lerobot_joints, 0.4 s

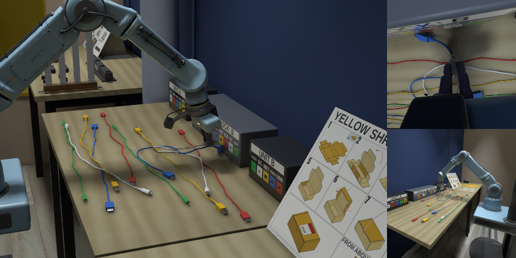R joints 4 42 -2 89 -4 40 -24, 678 -43 67, 26 2 -97, 8 -100 0, 10. Torso joints 407. Base. Camera 126 -1444 608, 32 89 -32, 94 -34 0
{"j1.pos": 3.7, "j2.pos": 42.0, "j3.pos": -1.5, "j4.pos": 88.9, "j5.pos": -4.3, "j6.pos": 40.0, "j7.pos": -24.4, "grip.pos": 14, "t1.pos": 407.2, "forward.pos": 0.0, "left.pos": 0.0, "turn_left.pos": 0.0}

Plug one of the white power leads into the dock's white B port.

{"j1.pos": 1.9, "j2.pos": 46.5, "j3.pos": -3.9, "j4.pos": 84.3, "j5.pos": -3.4, "j6.pos": 39.3, "j7.pos": -19.3, "grip.pos": 0, "t1.pos": 407.2, "forward.pos": 0.0, "left.pos": 0.0, "turn_left.pos": 0.0}
